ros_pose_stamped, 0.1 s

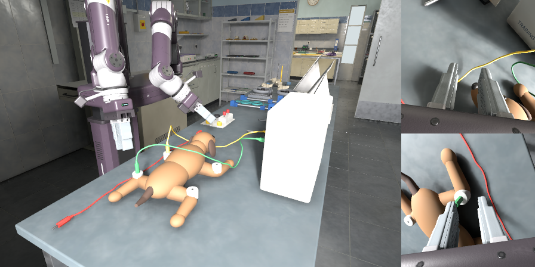R 298 -395 978, 23 -15 -96, -90 33 -27, 30. L 409 -83 986, 56 46 -69, 68 -73 6, 30. Base. Camera 773 -854 1257, -43 83 -36, 89 46 0
right_pose: {position: {x: 0.2979, y: -0.3946, z: 0.9782}, orientation: {x: -0.565, y: 0.813, z: -0.131, w: 0.053}}
right_gripper: {position: 0.0295}
left_pose: {position: {x: 0.4089, y: -0.0825, z: 0.9855}, orientation: {x: -0.852, y: -0.345, z: -0.375, w: 0.117}}
left_gripper: {position: 0.0302}
base: {forward: 0.0000, left: 0.0000, turn_left: 0.000}

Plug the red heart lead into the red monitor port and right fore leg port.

right_pose: {position: {x: 0.2958, y: -0.4302, z: 0.9715}, orientation: {x: -0.580, y: 0.795, z: -0.176, w: -0.018}}
left_pose: {position: {x: 0.3674, y: -0.0671, z: 0.9643}, orientation: {x: -0.820, y: -0.403, z: -0.367, w: 0.175}}
base: {forward: -0.0002, left: 0.0000, turn_left: 0.000}
